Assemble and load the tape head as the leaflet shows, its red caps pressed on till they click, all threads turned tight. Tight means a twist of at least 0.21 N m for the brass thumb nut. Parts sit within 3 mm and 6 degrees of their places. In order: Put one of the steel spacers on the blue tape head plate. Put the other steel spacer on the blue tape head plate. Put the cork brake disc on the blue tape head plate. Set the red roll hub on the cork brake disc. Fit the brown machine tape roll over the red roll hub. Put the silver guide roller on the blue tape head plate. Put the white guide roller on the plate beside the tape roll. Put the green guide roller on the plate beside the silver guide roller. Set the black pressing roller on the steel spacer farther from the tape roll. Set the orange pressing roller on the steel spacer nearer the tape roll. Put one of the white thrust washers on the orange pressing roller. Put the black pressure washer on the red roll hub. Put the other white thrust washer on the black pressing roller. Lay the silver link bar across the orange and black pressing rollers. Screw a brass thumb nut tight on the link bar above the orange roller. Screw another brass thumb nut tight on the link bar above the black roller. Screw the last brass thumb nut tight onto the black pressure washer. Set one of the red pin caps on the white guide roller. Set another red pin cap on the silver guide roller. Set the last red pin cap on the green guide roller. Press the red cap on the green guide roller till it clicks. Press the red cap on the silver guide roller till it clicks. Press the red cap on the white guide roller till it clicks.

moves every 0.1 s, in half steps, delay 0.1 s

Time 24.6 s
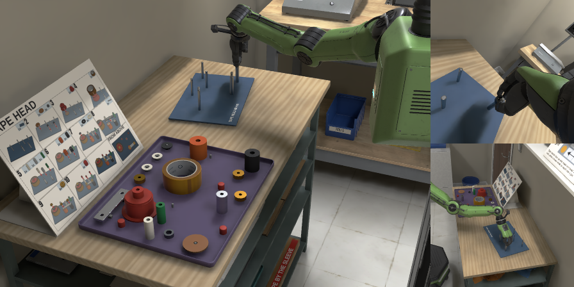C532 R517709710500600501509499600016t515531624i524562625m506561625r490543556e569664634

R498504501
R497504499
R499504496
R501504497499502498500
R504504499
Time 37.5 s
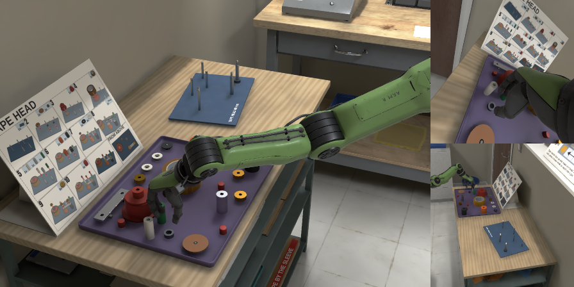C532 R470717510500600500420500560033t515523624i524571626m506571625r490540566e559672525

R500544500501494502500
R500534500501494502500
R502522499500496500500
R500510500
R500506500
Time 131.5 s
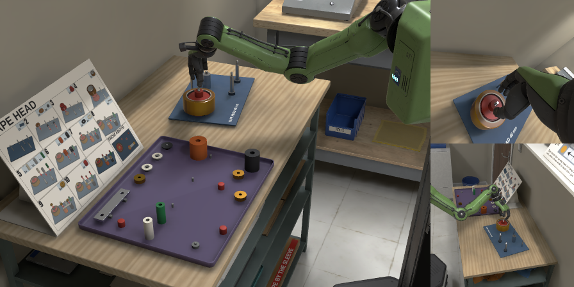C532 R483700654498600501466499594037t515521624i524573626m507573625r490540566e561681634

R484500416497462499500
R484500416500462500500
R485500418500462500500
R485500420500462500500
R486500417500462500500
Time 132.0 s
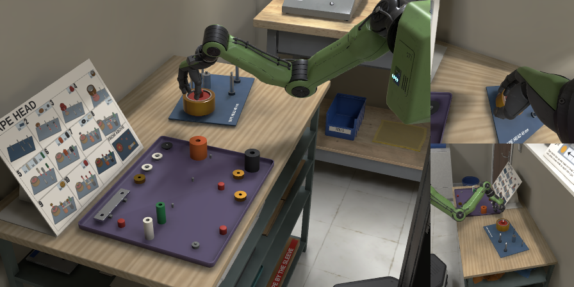C532 R479700630499600500433499574037t515521624i524573626m507573625r490540566e561687625

R486502415500462500500
R485500413498462501500
R485500413500462500500
R484500412500462500500
R486500411499464498500
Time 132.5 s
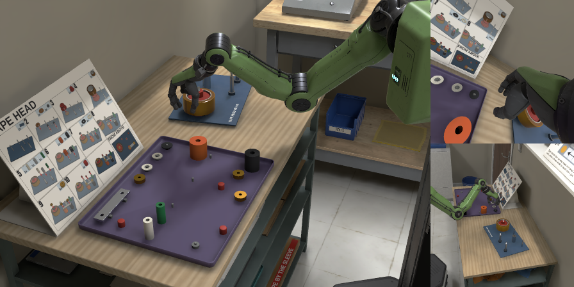C532 R475700607499600500411500545037t515521624i524573626m507573625r490540566e559692612

R485500409500464500500
R485500407500462500500
R486500405500462500500
R484498401498462501500
R484500399500462500500
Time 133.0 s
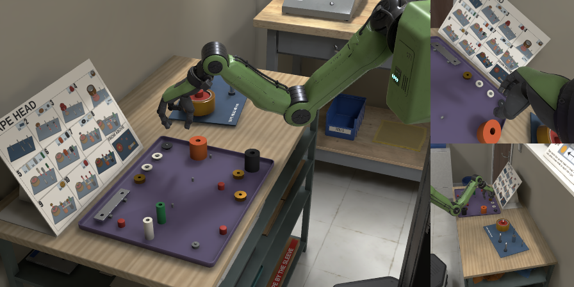C532 R471700582500600499401500512037t515521624i524573626m507573625r490540566e555693595

R483500397500462500500
R483500393500462500500
R484500388498462501500
R484500388498464501500
R484500388500466500500
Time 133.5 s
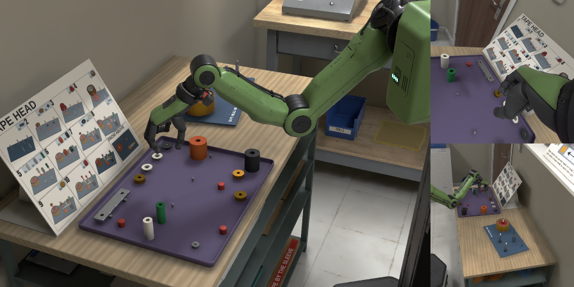C532 R467700556500600500402500480037t515521624i524573626m507573625r490540566e551688577

R483502386500466500500
R483504386500468500500
R483506386498472501500
R484508388498474501500
R486510396498478501500
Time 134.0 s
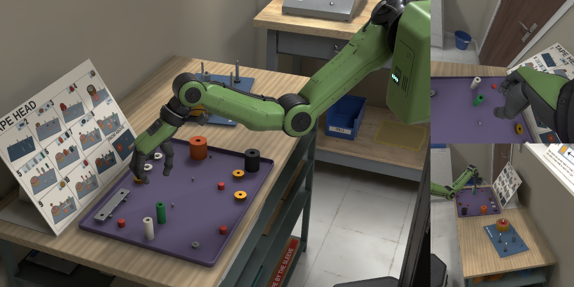C532 R461702523501600500413501451037t515521624i524573626m507573625r490540566e547677561

R487512408498482501500
R489514429501488502500
R493514449500492500500
R497516471498496501500
R500514489
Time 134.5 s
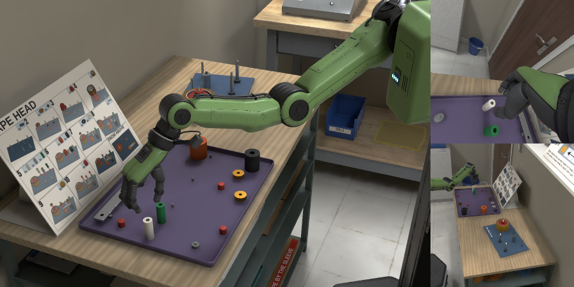C532 R459706509501600500418501443037t515521624i524573626m507573625r490540566e543666554

R499512498
R500506500
hold
R501500502500500500500
hold
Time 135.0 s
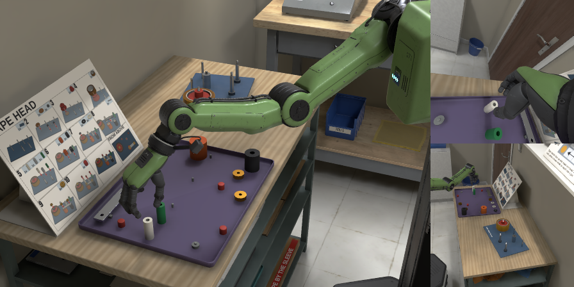C532 R459707509500600500417500444037t515521624i524573626m507573625r490540566e544667554

hold
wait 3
R499512498t500503500i500498500m500498500
R497524499t500508499i500495499m500496499r500500499
R498538501t500503499i500497499m500498499r499500500
R498544501500502500500t500507499i500495499m500496499r500500499
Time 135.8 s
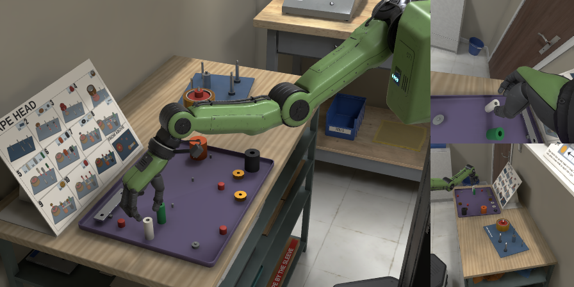C532 R459712509500600500417500444028t515526624i524569625m507570625r490540565e544667554

R500538500t500498501i500501501m500500501r500500501
R500526500i500501501
R500514500
R500508500
hold
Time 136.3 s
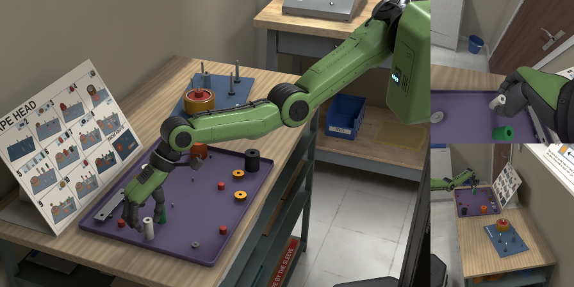C532 R459718509500600500417500444030t515524625i524569626m507569626r490540566e544667554

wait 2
Rt500506500i500494500m500494500
hold
Rt500506500i500494500m500494500
Rt500506500i500494500m500494500
Rt500500499i500494500m500494500
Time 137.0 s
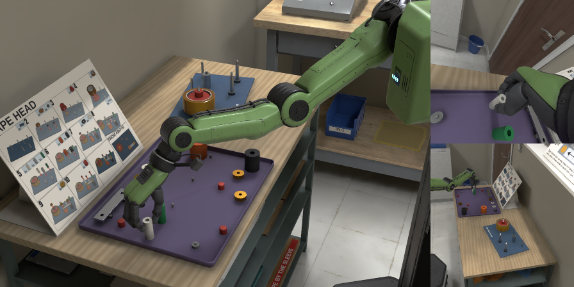C532 R458718509500600500417500444018t515530625i524563626m507563626r490540566e544667554

Ri500498499m500494499
Rt501509497i499496498m499497498r500500499
Rt501518495i499495498m499497497r500500497
Rt502523494i499492498m499494497
Rt501520494r500500497
